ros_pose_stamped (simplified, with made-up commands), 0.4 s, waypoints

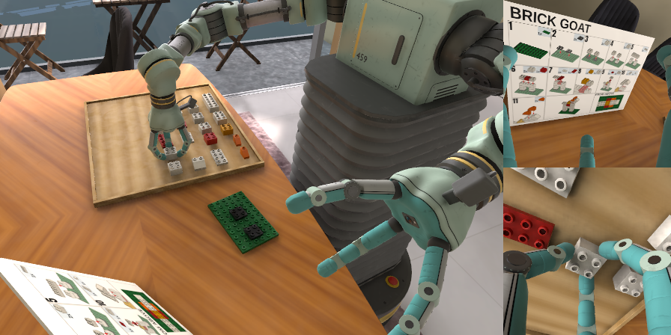R 551 -218 768, 0 0 -100, 14 99 0, 31, tips 0 -22 146, 21 11 146, -22 12 146. L 539 399 1049, 92 -2 -39, 30 -57 76, 142, tips 0 82 147, 71 -41 147, -71 -41 147. Base. Camera 718 524 1345, -38 -66 -65, -88 47 4
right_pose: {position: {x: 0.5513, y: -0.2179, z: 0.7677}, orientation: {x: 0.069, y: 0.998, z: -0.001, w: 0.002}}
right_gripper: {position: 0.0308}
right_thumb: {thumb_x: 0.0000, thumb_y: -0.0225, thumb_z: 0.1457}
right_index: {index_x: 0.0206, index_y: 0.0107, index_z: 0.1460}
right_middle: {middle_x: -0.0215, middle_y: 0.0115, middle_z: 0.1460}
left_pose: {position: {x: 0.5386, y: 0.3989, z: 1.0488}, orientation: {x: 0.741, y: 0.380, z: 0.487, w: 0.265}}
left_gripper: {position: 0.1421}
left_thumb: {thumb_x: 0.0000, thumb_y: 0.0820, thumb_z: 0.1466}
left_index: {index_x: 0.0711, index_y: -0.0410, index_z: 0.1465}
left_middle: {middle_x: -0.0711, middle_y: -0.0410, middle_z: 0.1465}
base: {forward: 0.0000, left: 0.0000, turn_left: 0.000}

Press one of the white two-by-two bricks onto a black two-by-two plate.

right_pose: {position: {x: 0.5413, y: -0.1772, z: 0.8062}, orientation: {x: 0.065, y: 0.998, z: 0.000, w: -0.002}}
right_gripper: {position: 0.0166}
right_thumb: {thumb_x: 0.0000, thumb_y: -0.0098, thumb_z: 0.1403}
right_index: {index_x: 0.0026, index_y: 0.0013, index_z: 0.1368}
right_middle: {middle_x: -0.0031, middle_y: 0.0021, middle_z: 0.1374}
left_pose: {position: {x: 0.5387, y: 0.3989, z: 1.0488}, orientation: {x: 0.741, y: 0.380, z: 0.487, w: 0.265}}
base: {forward: 0.0000, left: -0.0002, turn_left: 0.000}
